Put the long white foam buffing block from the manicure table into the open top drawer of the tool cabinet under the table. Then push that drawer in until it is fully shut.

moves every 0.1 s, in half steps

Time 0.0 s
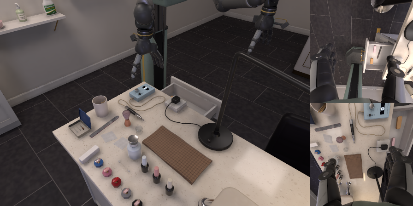C541 R486620441500600500571500570126t500425645i523574647m500574647r477574647e440508488 L618613480500600500429500430126t500576645i523426647m500426647r477426647e594585562

R500498504 L500498504
Ri500503499r500503499
Ri500511495r500511495
Ri500517491r500517491
Ri500520489r500520489
Ri500514491r500514491
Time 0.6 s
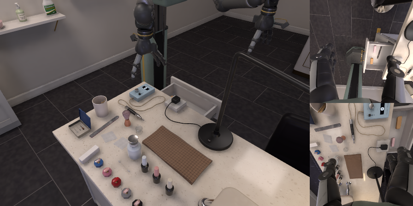C541 R486620441500600500571500570126t500425645i523592637m500574647r477592637e440508487 L618613480500600500429500430126t500576645i523426647m500426647r477426647e594585562

Ri500513490r500513490
Ri500506495r500506495
Ri500505496r500505496
R499496502i500506494r500506494
R489494490t500502500m500499500 L501500503496502495500t500496500i500504500m500504500r500504500
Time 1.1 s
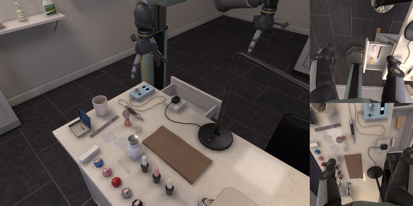C541 R486620441500600500571500570126t500424645i523599632m500574647r477599632e440508487 L618613480500600500429500430126t500576645i523426647m500426647r477426647e594585562

R477490470502500496500t500507503i500502498m500489504r500502498 L504504502492506489500t500495500i500505500m500505500r500505500
R462486451501500494500t500501500i500503497m500499500r500503497 L505510503489510483500t500495500i500505500m500505500r500505500
R450480436502498492500t500504501m500493502 L506512501485514477500t500496500i500504500m500504500r500504500
R443476428500498491500t500511503i500501499m500483503r500501499 L501512503484516474500t500496500i500505500m500505500r500505500
R439474426498498490500t500499499i500504496m500503498r500504496 L495512506484518474500
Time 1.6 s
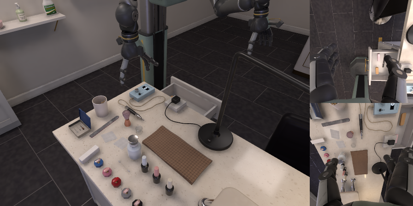C541 R474616424507600502570494571111t500432647i523598633m500561650r477598633e440509487 L619616480519597486421507438116t500568645i523434647m500434647r477434647e595594568

R437476429497498487500t500503500i500504497m500497500r500504497 L488510510483520476500t500497500i500504500m500504500r500504500
R436474429496498487500t500494497m500511496 L481508510485522477500t500497500i500504500m500504500r500504500
R433470429493498487500t500496498 L477506515486524475500t500497500i500504500m500504500r500504500
R432468431490498488500i500503498r500503498 L476504521488524476500t500497500i500504500m500504500r500504500
R431468433489498487500 L475502530488524476500t500497500i500504500m500504500r500504500
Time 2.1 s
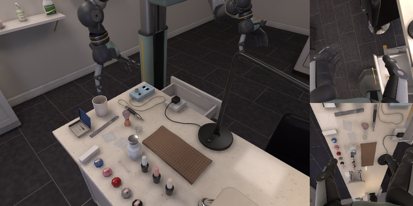C541 R457609404520598497567488573124t500428645i523602629m500570647r477602629e443513483 L614618483536588468413520455106t500564645i523440647m500440647r477440647e600606581

R431466437487498486500 L476498533490524475500t500497500i500504500m500504500r500504500
R429464441484498487500m500501500 L480498539490524475500t500497500i500504500m500504500r500504500
R426462442482498486500 L482500543490524475500t500496500i500504500m500504500r500504500
R428460447480498487500 L484502544490524477500i500504500m500504500r500504500
R429458450479498489500 L484502544489526478500t500496500i500504500m500504500r500504500
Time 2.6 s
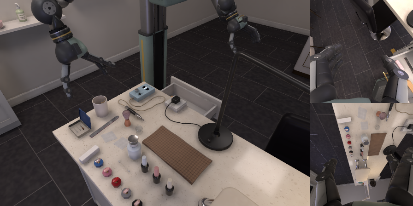C541 R438599386533593484564491576126t500427645i523602630m500571646r477601630e444523479 L609618492547574451412537472096t500560646i523446647m500446647r477446647e612610597

R434460462478500491500 L482504544488528480500t500496499i500504500m500504500r500504500
R443462471477500493500 L478506543489528483500t500496499i500505500m500505500r500505500
R452464480479500493500 L472508542488530485500t500496500i500505500m500505500r500505500
R457470487481502497500 L467512542489532486500t500496500i500505500m500505500r500505500
R471480494488502498500 L466518541490534488500t500496500i500505500m500505500r500505500
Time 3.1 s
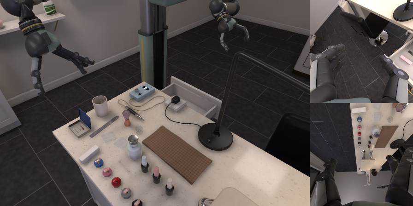C541 R424590378538587468564500577126t500427645i523601630m500571646r477601630e441534478 L601620503541560431414550492085t500554645i523452647m500452647r477452647e626607614

R491490500494500499500 L463522537492536494500t500496500i500505500m500505500r500505500
L464522535493536496500t500496500i500505500m500505500r500505500e508508572
R502498505 L466520536492536498500t500495500i500505500m500505500r500505500e500512579
L469512538490536502500t500495500i500505500m500505500r500505500
L470506541491536504500t500495500i500505500m500505500r500505500
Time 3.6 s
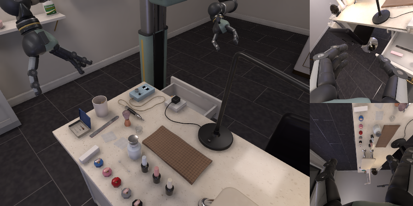C541 R423590378538587468564501577126t500427645i523601630m500571646r477601630e441535478 L592625511517553417416552517072t500549645i523459647m500459647r477459647e629608634

L472502542493536505500t500495500i500505500m500505500r500505500
L471502543495536506500t500495500i500505500m500505500r500505500
L466502548496536507500t500496500i500505500m500505500r500505500
L462504552498536508500t500495500i500505500m500505500r500505500
L455512558500536509500t500495500i500505500m500505500r500505500
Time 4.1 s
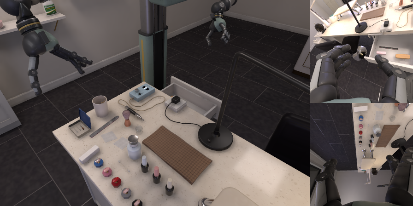C541 R423590378538587467564501577126t500427645i523601630m500571646r477601630e441535478 L582626524485550415423549542060t500543645i523466647m500466647r477466647e633602651

L446518562502536510500t500495500i500505500m500505500r500505500
L437526565503536508500t500495500i500505500m500505500r500505500
L432534566503536508500t500495500i500505500m500505500r500505500e503486524
L428538566504534509500t500495500i500505500m500505500r500505500e499492520
L431538564505530507500t500495500i500505500m500505500r500505500e494500515
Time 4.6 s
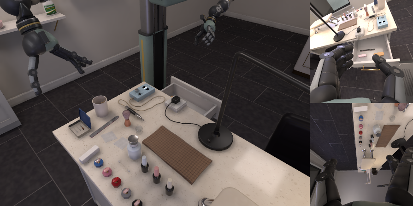C541 R423590378538587467564501577126t500427645i523601630m500571646r477601630e441535478 L563634540456550426437542566046t500537645i523473647m500473647r477473647e634597661

L436534559503526506500t500495500i500505500m500505500r500505500e491504513
L442530556502522505500t500495500i500505500m500505500r500505500e492506512
L454524546503518504500t500495500i500505500m500505500r500505500
R502496505 L462520539503516504500t500494500i500505500m500505500r500505500
L473512526501510503500t500494500i500505500m500505500r500505500
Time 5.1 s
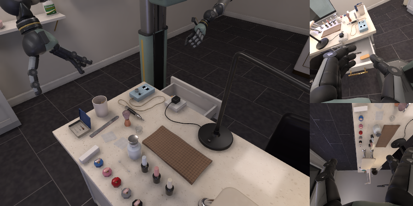C541 R423590378538587467564501577126t500427645i523601630m500571646r477601630e441535478 L549642553441550436449538577033t500530645i523480647m500480647r477480647e631598664

Lt500494500i500505500m500505500r500505500
Lt500494500i500505500m500505500r500505500
Lt500494500i500505500m500505500r500505500
Lt500494500i500505500m500505500r500505500
Lt500494500i500506500m500506500r500506500
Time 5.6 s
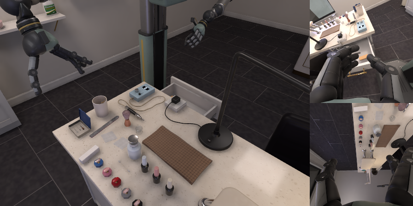C541 R423590378538587467564501577126t500427645i523601630m500571646r477601630e441535478 L549642553441550436449538577018t500522645i523487647m500487647r477487647e631598664

Lt500494500i500506500m500506500r500506500
L500498504t500494500i500506500m500506500r500506500
Lt500494500i500506500m500506500r500506500
Lt500494500i500505500m500505500r500505500
Lt500494500
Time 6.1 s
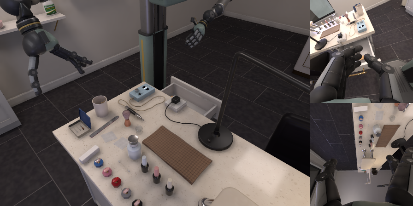C541 R423590378538587467564501577126t500427645i523601630m500571646r477601630e441535478 L549642553441550436449538577002t500514645i523494647m500494647r477494647e631598664

Lt500494500
Lt500494500
R502498505 L501500503t500494500
R502504505e500506500 L501506503t500496498i500502499m500503499r500502499e501508498
R502512505e500514500 L500516504t500493496i500504498m500505497r500504498e501516498
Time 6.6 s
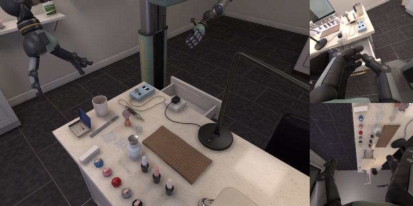C541 R423591378538587467564501577126t500427645i523601630m500571646r477601630e441536478 L549643553441550436449538577000t500509645i523496647m500494648r477496647e631599664

R502522505e500524500 L498524504t500497498i500502499m500503498r500502499e501526498
R500528504e500534500 L499530502e499534497
R500536504e500540500 L501538503e499540497
R499542506e500542500 L501544503m500504499e499542497
R502550505e500544500 L501550503e496546498
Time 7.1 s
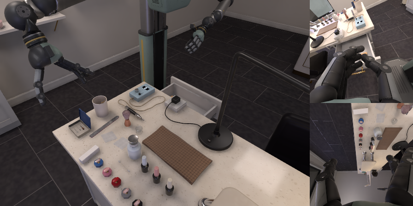C541 R423602378538587467564501577126t500427645i523601630m500571646r477601630e440544478 L549653553441550436449538577000t500508645i523498646m500494647r477498646e631608665

R502544505e500544500 L499546502e498544499
R500536504e500540500 L501538503t500497499e501542498
R500536504e500542500 L501540503e501542498
R502536505e501542498 L500540504e501542498
R502536505e503542499 L499538502e502542496
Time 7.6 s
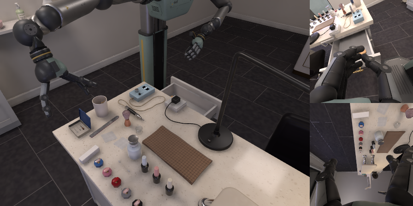C541 R423613378538587467564501577126t500427645i523601630m500571646r477601630e440556478 L549665554441550436449538577000t500508645i523498646m500494647r477498646e631619665

R503536504e501542498 L499540502e499542497
R500538504e500542500 L501540503e499542497
R500536504e500540500 L501536503e501540498
R502538505e500540500 L501538503e501542498
R502538505e501542498 L501540503t500498499m500503499e499544497
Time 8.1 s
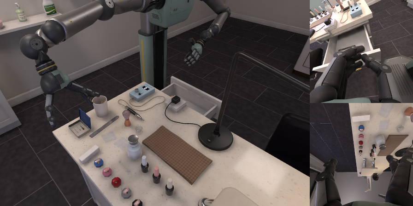C541 R423625378538587467564501577126t500427645i523601630m500571646r477601630e440567478 L549676554441550436449538577000t500508645i523498646m500494647r477498646e631630665

R500538504e501544498 L499542502e499544497
R500538504e500542500 L499540502e499542497
R500538504e500540500 L501540503e501542498
R502534505e501540498 L501538503e501540498
R502534505e503540499 L501536503e502540496
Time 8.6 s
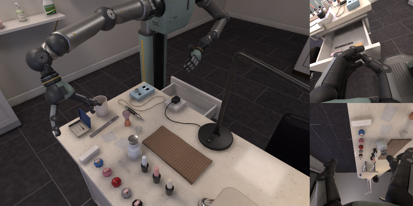C541 R423635378538587467564501577126t500427645i523601630m500571646r477601630e440578478 L549687553441550436449538577000t500508645i523498646m500494647r477498646e631641665

R502536505e500542500 L499538502t500497499m500504498e501542498
R500540504e500544500 L499542502e499544497
R500538504e500542500 L499540502e499542497
R500536504e500540500 L501538503e501540498
R503536504e500540500 L501538503t500498499m500503499e501542498
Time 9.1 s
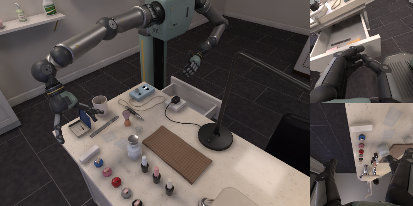C541 R423646378538587467564501577126t500427645i523601630m500571646r477601630e440589478 L549698553441550436449538577000t500508645i523498646m500494647r477498646e631652664

R503540504e501544498 L501542503e501544498
R500540504e501544498 L499542502e499544497
R500538504e500542500 L499540502e499542497
R500536504e500540500 L499538502e501542498
R500538504e501542498 L501540503e501542498
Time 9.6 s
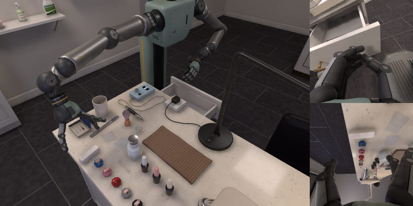C541 R423658378538587467564501577126t500427645i523601630m500571646r477601630e440600478 L548709553441550436449538577000t500508645i523498646m500494647r477498646e631664664

R500536504e501542498 L501538503e501540498
R503532504e503538499 L501534503e501540498
R503524504e503536499 L499528502e504538497
R500516504e503528499 L499520502e504528497
R500510504e501516498 L501510503e501516498
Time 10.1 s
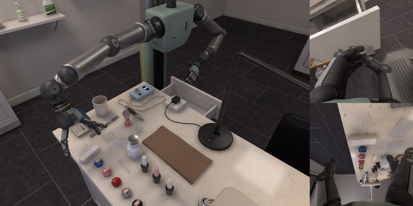C541 R423665378538587467564501577126t500427645i523601630m500571646r477601630e441610478 L549717554441550436449538577000t500508645i523498646m500494647r477498646e631673664

Re499504502
Lt500497499m500504499
L499500502
R500498504
hold
R502504505t500504500m500497500
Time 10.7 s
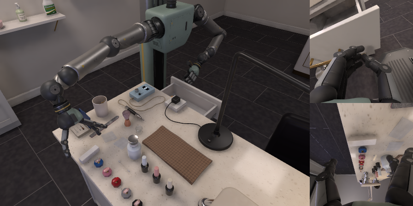C541 R423666378538587467564501577126t500427645i523601630m500571646r477601630e440610478 L549717554441550436449538577000t500508645i523498646m500494648r477498646e631674665

R503522506500500504500t500507500m500493500 Lm500503498
R506540505501500507500t500510500m500490500
R506548505503500508500t500511500m500489500
R503550506t500509500m500489500 Lt500498499
R502544505t500507500m500489500
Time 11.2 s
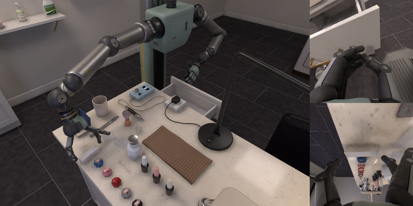C541 R425678379534589469564503577099t500440645i523601630m500556647r477601630e440610479 L549717554441550436449538577000t500508645i523498646m500494647r477498646e631674665

R502536505t500506500m500489500
R500526504t500506500m500495500
R501516503t500507500m500495500
R500506504t500499500m500498500
Rt500499500i500500499m500492500r500500499
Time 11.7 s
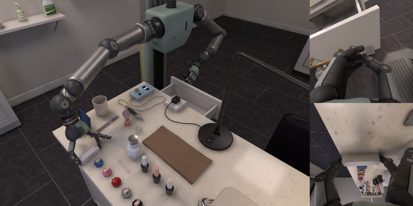C541 R424683379534589469564503577088t500444645i523601630m500550647r477601630e439613479 L549717554441550436449538577000t500508645i523498646m500494647r477498646e631674665

R501498503t500502501i500497503m500487500r500497503
R501498503t500506501i500494505m500485500r500494505
Rt500507501i500493506m500488500r500493506
Rt500513500i500493505m500485499r500493505
Rt500512500i500494504m500484498r500494504
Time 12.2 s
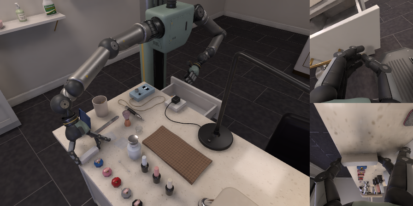C541 R425683379534589469564503577082t500445645i523593637m500545647r477591638e439613479 L549717554441550436449538577000t500508645i523498646m500494647r477498646e631674665

Ri500495503r500496503
Rt500510500m500484498
hold
Rt500511500i500499501m500484498r500501499
hold
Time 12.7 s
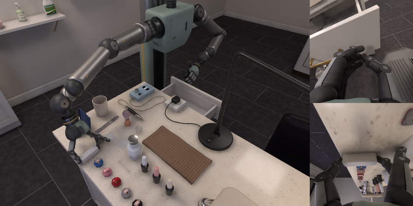C541 R425683379534589469564502577077t500447645i523590640m500542646r477588640e439613479 L549717554441550436449538577000t500508645i523498646m500494647r477498646e631674664

R498494499498498504500t500508500m500488499
R496474498495492509500t500506500i500499500m500491500r500499500
R502450501494484512500t500505500i500502499m500492500
R512430511497478514500t500504500i500505497m500494500r500500499e513448500
R528424524502474514500t500503500i500508494m500495500r500502498e520438501
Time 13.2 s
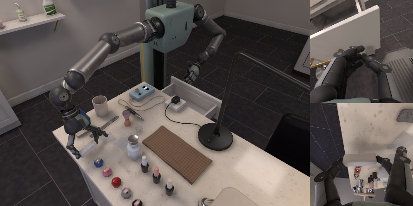C541 R426672380530591471553510585076t500448645i523590639m500542646r477587640e441606479 L549717554441550436449538577000t500508645i523498646m500494647r477498646e631674665

R545428539508470511500i500508494r500505497
R559434551512468506500t500502500m500496500r500507496
R566440559516468504500i500502498r500507496
R571446563517470502500i500502499r500505496
R573454567514470503500i500502498m500496500r500504497
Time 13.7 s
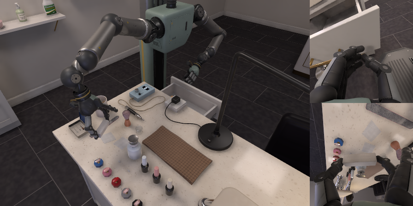C541 R442656394531595490526502596077t500448645i523596634m500542647r477595635e446586483 L549717554441550436449538577000t500508645i523498646m500494647r477498646e631674664

R575462568513468505500r500503497
R579470570512468504500i500502498
R581480569512468504500r500502498
R582490567512468504500i500502499
R585496566510468503500r500502499
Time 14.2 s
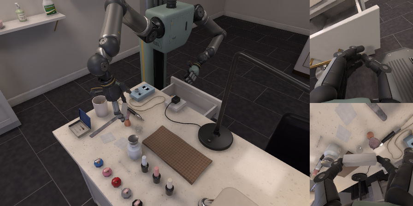C541 R463651413526596508497493600078t500447645i523600632m500543647r477599632e452569491 L549717554441550436449538577000t500508645i523498646m500494647r477498646e631674664

R586500565508468502500
R585502566507468504500i500501499
R585502566505468503500
R585502566505468503500r500501499
R584502568504468502500e519480512
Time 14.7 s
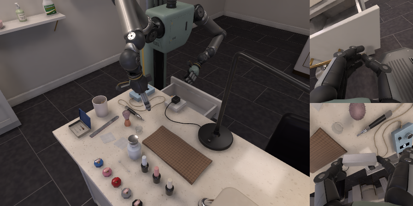C541 R486653431519596520468487594078t500447645i523599632m500543647r477600631e459560497 L549717554441550436449538577000t500508645i523498646m500494647r477498646e631674664

R583504570503468504500e506492505
R582502572501468503500e499498502
R578500572502468501500e496504498
R579496574500468500500e492510494
R576498575499468502500e491516486
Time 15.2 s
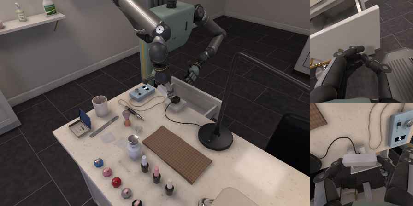C541 R507653450510597524441486580078t500447645i523599633m500543647r477600632e458559498 L549717554441550436449538577000t500508645i523498646m500494647r477498646e631674664

R577502578497468501500e492520480
R572508578497468501500e503516481
R571514580498468499500e509518478
R567522580498468499500e516516477
R563530578496470498500
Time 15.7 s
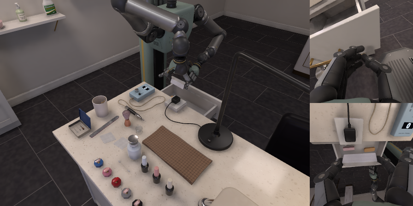C541 R526658471502597523420488559078t500447645i523599633m500543647r477600632e459564493 L549717554441550436449538577000t500508645i523498646m500494647r477498646e631674664

R557542577496472498500
R550554573496472498500e536522469
R544566568496472498500e540530462
R537578559497472496500e548530464
R528584550498474495500e545542460 Lt500497499m500504499
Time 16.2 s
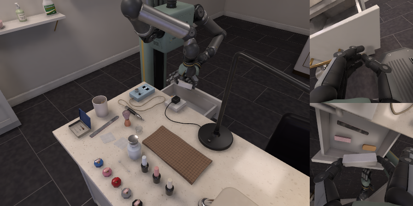C541 R538675489497598519407490536078t500447645i523599633m500543647r477600632e470568485 L549717554441550436449538577000t500508645i523498646m500494647r477498646e631674664

R521588542501476494500e540552458
R511588535503480495500e541548465
R506578528502484496500e539538473 Lt500498499
R503566524502488496500
R501554521502490496500
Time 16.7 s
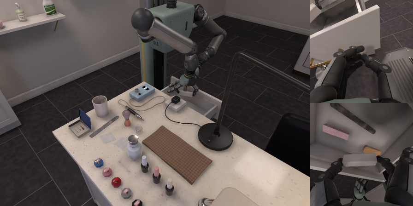C541 R541697497497598521402493520078t500447645i523599633m500543647r477600632e481580477 L549717554441550436449538577000t500508645i523498646m500494647r477498646e631674664

R499538515502492496500
R498518508 Lm500503499
R499504502
hold
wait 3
R499496502
